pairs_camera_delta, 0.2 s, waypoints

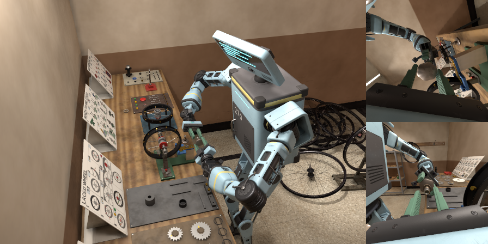R 78 80 1624, 25 56 -79, -95 -1 -31, 32. L 91 112 1581, -24 -59 77, -63 70 34, 47. Base. Camera 1166, -1 -82 -58

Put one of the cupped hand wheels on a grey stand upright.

R: position x=-4 y=-11 z=+16 rotation rx=-0.1 ry=+0.0 rz=-0.1 | L: position x=-5 y=+2 z=-3 rotation rx=+0.0 ry=+0.0 rz=-0.1 grip=-10
